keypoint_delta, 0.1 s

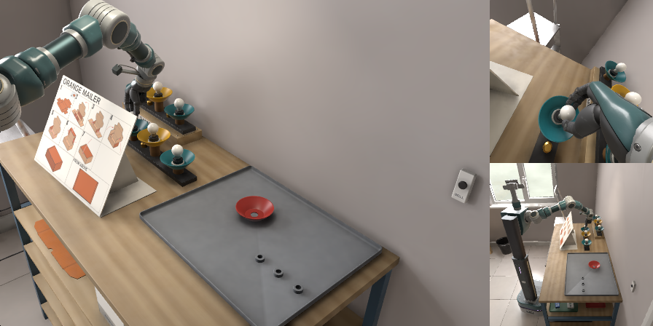R -368 673 1424, -6 98 -20, -55 13 83, 28, tips 15 24 124, 24 68 125, 6 67 125, -10 43 56, -22 42 51. Base. Camera 787, 2 52 86, 100 -3 0

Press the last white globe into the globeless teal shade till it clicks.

R498499485496508536513500512t502521494i498489497m500489496r500499500l501499501 B500500500
